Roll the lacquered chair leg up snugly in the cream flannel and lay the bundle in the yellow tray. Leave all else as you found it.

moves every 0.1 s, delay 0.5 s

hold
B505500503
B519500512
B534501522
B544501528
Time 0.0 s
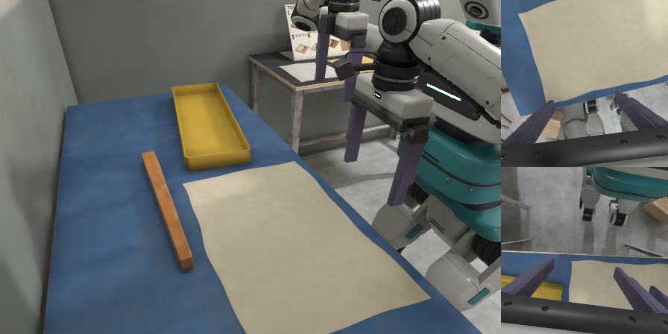C535 R552578443500600500527500404128e545544510 L556594372500600500473500596128e600555317

B545501527
L501500500 B536501522
B520500513
L502499501
hold
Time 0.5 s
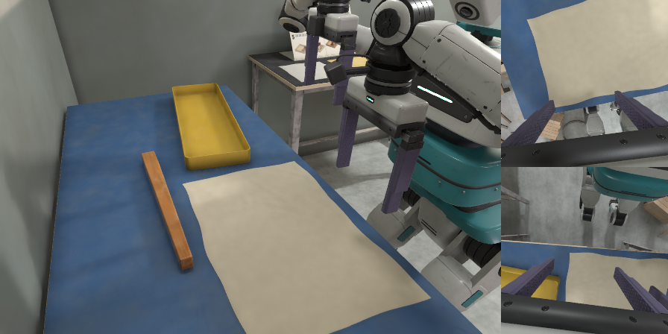C535 R543578436500600500532500405128e536544504 L550594365500600500468500595128e597555314

hold
hold
hold
hold
R487507497499508500460e502496507 L495502490500489500460e507493497
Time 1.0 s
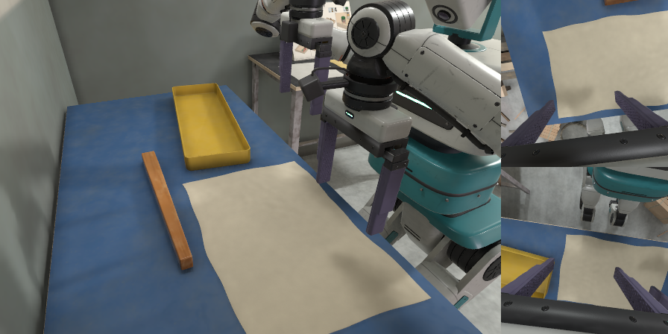C535 R530578426500600500537500407128e516545492 L542594356500600500463500593128e590555306

R474514493499517501460e505491512 L490504480500478500460e513485495
R465517492498522501460e507487512 L487504476500475500460e514483496
R462518491497524501500e505491509 L488504476500475500500e512484498
R460520491497525501460e501500503 L488504477500474501500e509491497
R459520491497526502478 L487504477500474501460e505498498
R460520490497526502500 L487505476500475500460
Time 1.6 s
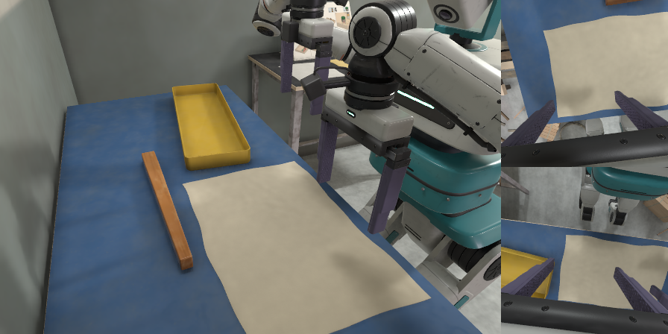C535 R529579426500600499532500405128e518544493 L541594355500600500457500590128e592553306

R460520490497525502500 L488504476500475500460
R460521490497525502500 L488505477499475501466
R460521491497526502500 L488505477499475501500
R459520491497526502500 L488505477500475500500
R459521490498525502500 L488504476500475500500
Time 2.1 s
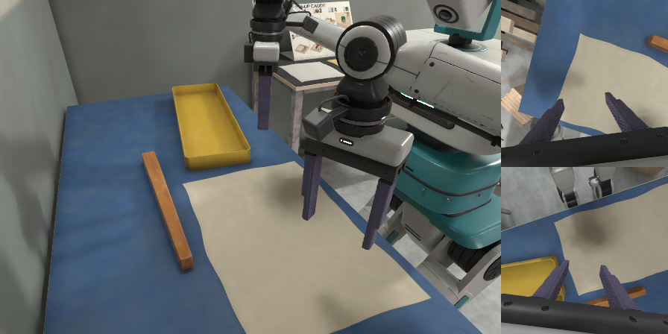C535 R508589421498600496488496401066e519542496 L534597342500600500420500560088e597548304

R457522490498525502500 L488504476500475500500
R455523489497525502500 L488505477499475500500
R452524489497523502500 L488505477499475500500
R452525489498520501500 L489504478499476501500
R458522489498516501500 L493502486500485501500
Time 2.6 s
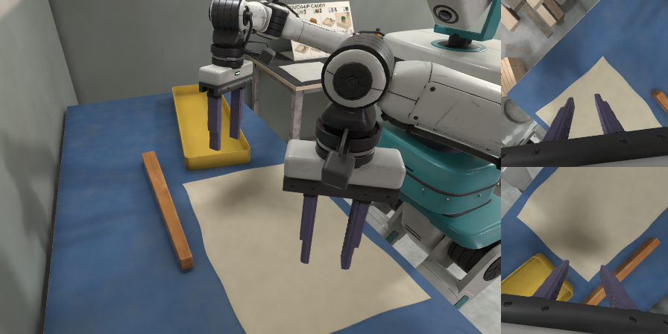C535 R486600417493600494443491418066e516547490 L527599329500600500401500515044e596549304

R467517491499511502500
R481510495499506502500
hold
R499500499 L500500500
hold
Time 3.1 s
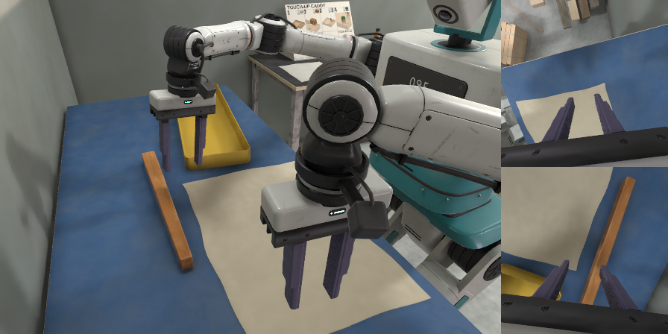C535 R461613412489599495414488451066e514554474 L521601316500600500405500468044e594550305

hold
R498515499
R496529498
R496532498
R497524498
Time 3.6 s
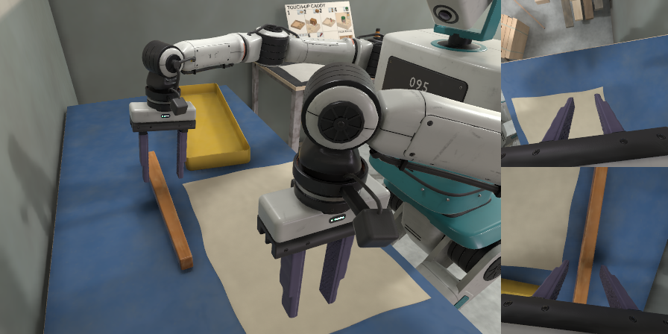C535 R452618410487599495409486461066e515557465 L520602315500600500407500464044e593550306

R498513499
R499504500
R500501500
hold
R500500500500500500460
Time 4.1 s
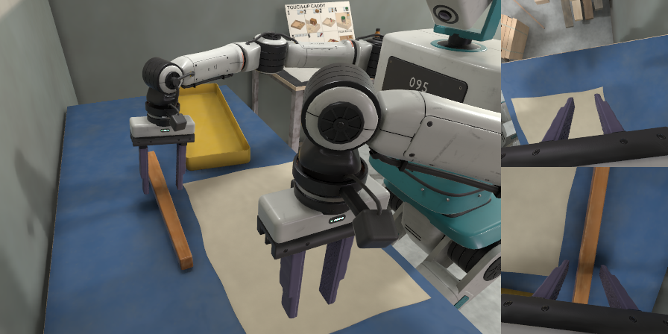C535 R451627409487599494409486461066e515562464 L520602315500600500407500464044e593550306

R500500500500500500460
R500500500500500500460
R500500500500500500460
R500500500500500500462
hold
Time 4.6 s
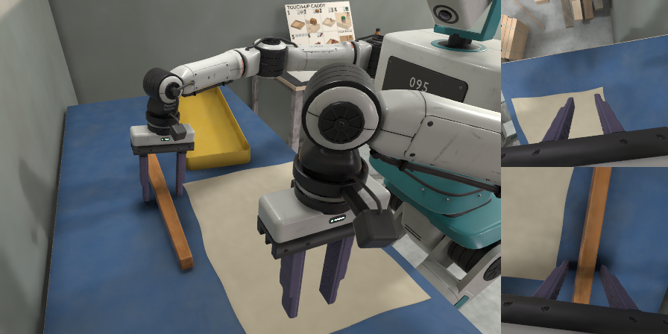C535 R450631409487599494409486461066e515564463 L520602315500600500407500464044e593550306

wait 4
R500498500
R501488499
R503474498
R509463496500500499500
R516461494
R528471488501501498500
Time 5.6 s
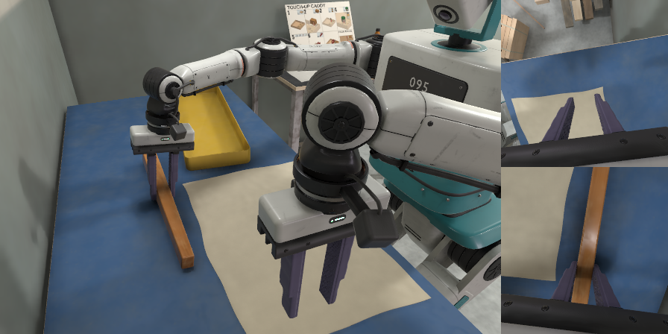C535 R450631409487599494409486461032e515564463 L520602315500600500407500464044e593550306

R540483483501502497500
R546493480501501496500
R547497481502501496500
R548499481501501496500
R548499480501501496500
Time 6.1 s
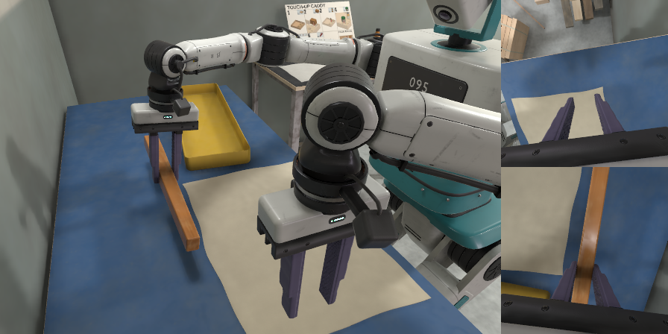C535 R456616406488599495409487461032e515557463 L520602315500600500407500464044e593550306

R547500480501501495500
R547502480501501496500
R545508481501501497500
R540513483501501497500
R533518486
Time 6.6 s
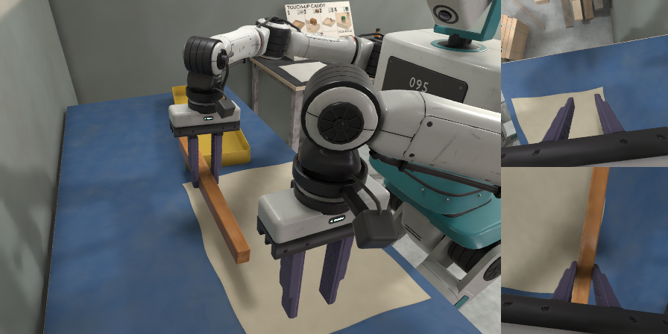C535 R481613396494600498407494463032e516553465 L520602315500600500407500464044e593550306

R524519489
R513512494
hold
hold
hold
